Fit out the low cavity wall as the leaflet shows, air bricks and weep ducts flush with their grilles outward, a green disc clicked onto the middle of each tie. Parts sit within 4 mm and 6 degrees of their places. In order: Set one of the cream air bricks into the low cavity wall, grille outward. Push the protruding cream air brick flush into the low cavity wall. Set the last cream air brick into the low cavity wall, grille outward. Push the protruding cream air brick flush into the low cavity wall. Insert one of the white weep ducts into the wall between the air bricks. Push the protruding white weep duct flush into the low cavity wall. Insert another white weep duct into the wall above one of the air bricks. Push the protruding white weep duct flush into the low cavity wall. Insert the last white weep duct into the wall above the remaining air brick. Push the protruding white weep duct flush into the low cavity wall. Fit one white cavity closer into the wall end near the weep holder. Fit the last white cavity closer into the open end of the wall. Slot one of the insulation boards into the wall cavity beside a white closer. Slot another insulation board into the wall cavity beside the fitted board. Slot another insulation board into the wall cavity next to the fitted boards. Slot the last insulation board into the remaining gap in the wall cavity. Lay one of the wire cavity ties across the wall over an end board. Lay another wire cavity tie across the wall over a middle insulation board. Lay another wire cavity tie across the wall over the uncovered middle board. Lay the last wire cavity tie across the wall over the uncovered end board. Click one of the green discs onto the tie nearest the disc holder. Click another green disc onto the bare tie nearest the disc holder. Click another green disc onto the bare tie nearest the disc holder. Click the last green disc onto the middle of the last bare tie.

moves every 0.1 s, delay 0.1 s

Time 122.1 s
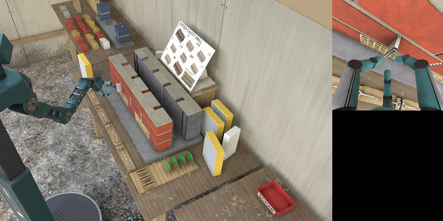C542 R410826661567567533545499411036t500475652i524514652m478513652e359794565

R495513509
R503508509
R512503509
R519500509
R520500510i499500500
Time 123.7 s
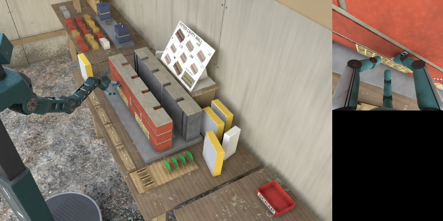C542 R418830669567567532545499411041t500471652i525515653m476514652e363786572

R483480471499502501500t500483500i515509500m485509500
R496472464499504502500t500486500i511507500m487507500
R510468461499505502500
R520467461499505501500
R524467462499505501500
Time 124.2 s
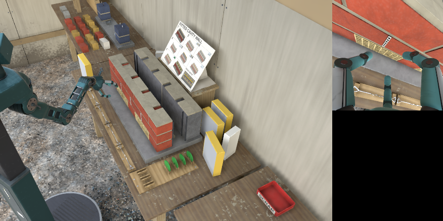C542 R414819655567568529541499409081t500451653i542524652m458524652e360795562

R525467462499505503500
R527466463499506505500
R529465465499505507500
R531465466499504509500
R533468466498502511500
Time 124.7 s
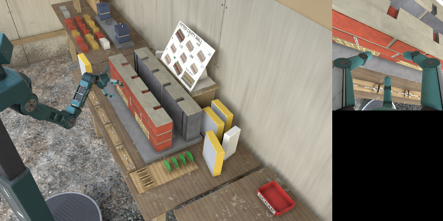C542 R427802636564573523533501406084t500450653i543525652m457525652e368796558

R534470466498501513500
R536472466497500514500
R537474466496499514500
R539476466496498513500
R540478466496499512500
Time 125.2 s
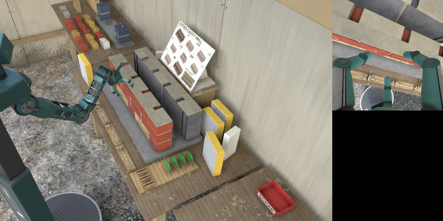C542 R446786616544588519532504405084t500450653i543525652m457525652e393780557

R540480465496499511500
R539481465497499509500
R535483466498499507500
R530485469
R520490478499500501500
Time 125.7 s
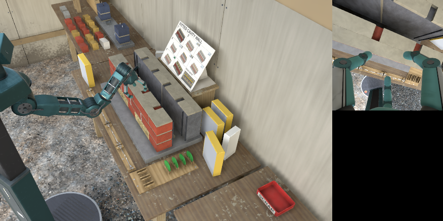C542 R466776598528595515534504406084t500450653i543525652m457525652e411764550

R509495490
hold
R499500501500500500500
hold
hold
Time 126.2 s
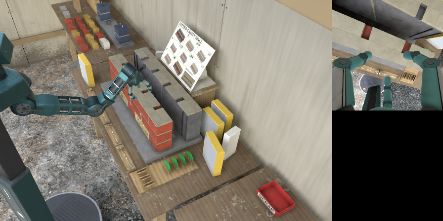C542 R469774594528595514534504406084t500450653i543525652m457525652e413762548

B501500497
B504500489
B508500477
B512500464
R502501500 B515499452
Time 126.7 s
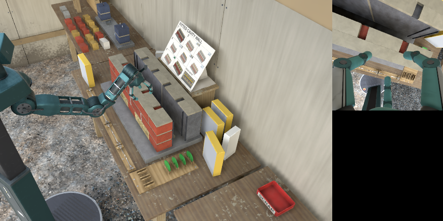C542 R474774590529595513530504405084t500450653i543525652m457525652e417762546

B519499442
R502500498 B522499434
B524498429
B525498422
B526498420
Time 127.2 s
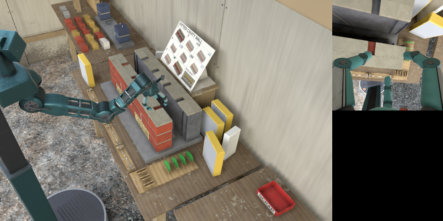C542 R496774567530595507510504401084t500450653i543525652m457525652e430762536

R500500499 B527498419
B527498420
B526498422
B524498427
B522498434
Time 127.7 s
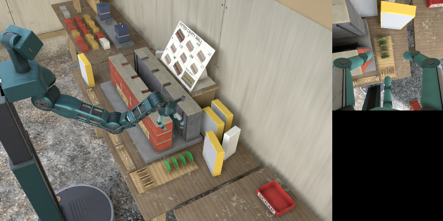C542 R519774523531595497479504402084t500450653i543525652m457525652e447762512

B520499443
B516499453
R500500502 B512499463
B508499474
B505499487
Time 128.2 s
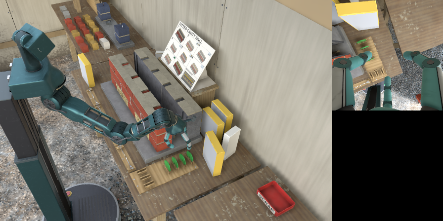C542 R526775495530595492461504408084t500450653i543525652m457525652e453762499

R499499502 B505500498
R499499502 B511500506
B523500512
B535500517
B546501523
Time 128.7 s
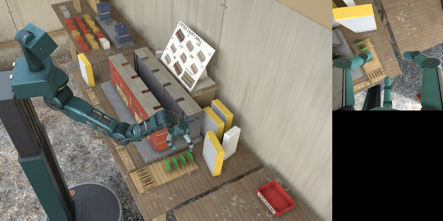C542 R529774496531595492461504408084t500450653i543525652m457525652e458762501

B555501528
B562501530
R501500502 B566502530
B567502533
B568502532
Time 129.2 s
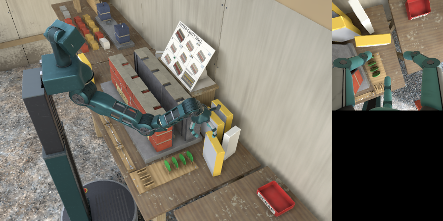C542 R560774520531595494470504405084t500450653i543525652m457525652e487762518

B567502530
B562502529
B555502526
B547501521
B537501516
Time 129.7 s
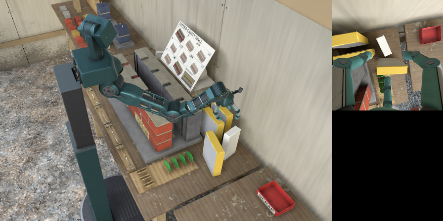C542 R593775554531595498481504402084t500450653i543525652m457525652e522762544

R497498497 B526501512
B514500507
hold
hold
hold
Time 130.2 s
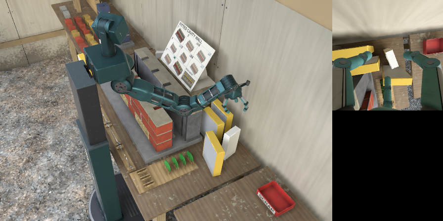C542 R601775563531595499484504401084t500450653i543525652m457525652e529762549

hold
hold
hold
hold
hold
